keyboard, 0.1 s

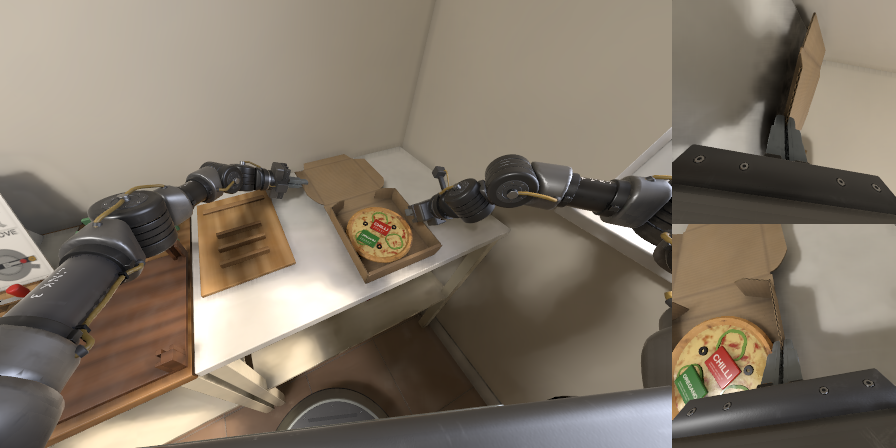R 226 468 493, -28 74 62, 91 0 41, 2. L -114 477 647, 80 42 43, 38 -91 16, 2. Base. Head -5 47. Camera 526, 0 73 69, 100 0 0

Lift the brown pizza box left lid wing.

R> f3 w1 k1 L> f1 i1 j1
